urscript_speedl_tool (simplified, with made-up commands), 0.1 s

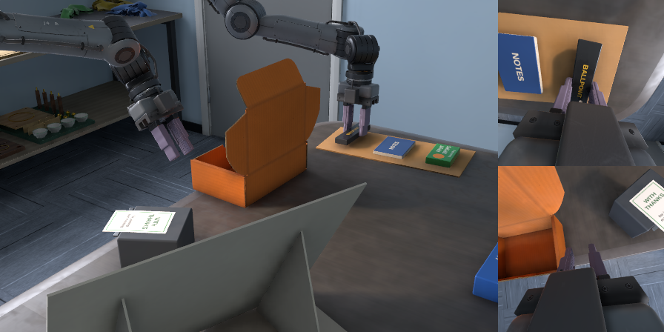R -157 507 1165, 48 79 -39, -63 0 -78, 30. L 262 603 1499, -4 99 -10, -80 3 59, 34. Base. Camera 631, -1 42 91, 100 3 0

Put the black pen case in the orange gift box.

right: speedl(in_tool([0.000, 0.000, 0.000, 0.00, 0.00, 0.00]), a=5)
right: rq_move(174)
left: speedl(in_tool([0.065, 0.023, -0.107, 0.30, -0.07, -0.13]), a=5)
left: rq_move(183)
set_base([0.000, 0.000, 0.00])
